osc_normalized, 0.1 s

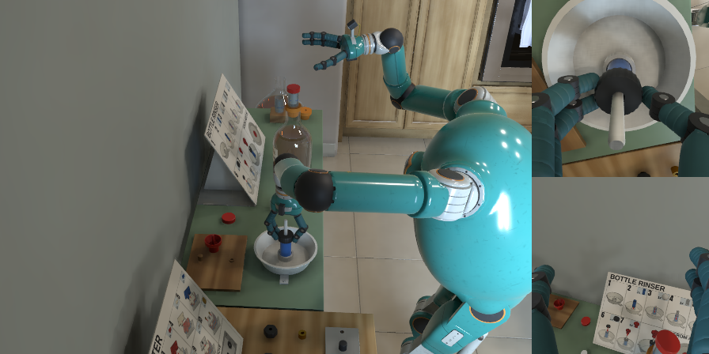R 522 -136 491, 83 55 -7, 55 -82 16, 126, tips 0 -75 146, 12 74 147, -12 74 147. L 460 208 88, 0 0 -100, -100 0 0, 36, tips 0 27 145, 12 -27 147, -12 -26 146. Base. Camera -62 1506 1269, 34 -75 -57, -91 -40 -1

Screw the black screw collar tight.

[0.000, 0.000, 0.000, 0.000, 0.000, 0.000, -1.00, 0.000, 0.000, 0.000, 0.000, 0.000, 0.000, 0.000, 0.000, 0.000, -0.001, 0.000, 0.006, 0.000, 0.000, 0.000, 0.40, 0.000, 0.019, 0.003, 0.000, -0.020, 0.003, 0.000, -0.014, 0.003, 0.000, 0.000, 0.000]
